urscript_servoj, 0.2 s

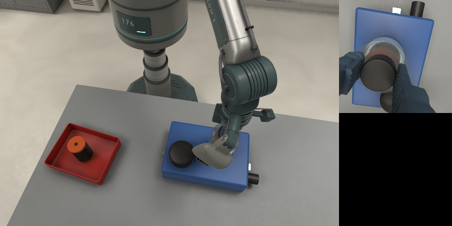R joints -41 60 63 0 56 130, 571 469 194, 0 1 -100, 100 2 0, 43. Torso joints 299. Base. Camera 877 441 790, -48 -20 -85, -35 94 -3
servoj([-0.7126, 1.0412, 1.1007, 0.0047, 0.9847, 2.2616])
rq_move(132)
set_torso([0.299])
set_base([0.000, 0.000, 0.0000])

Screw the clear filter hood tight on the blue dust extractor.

servoj([-0.7099, 1.0234, 1.1372, 0.0005, 0.9720, 2.5454])
rq_move(162)
set_base([0.000, 0.000, -0.0002])
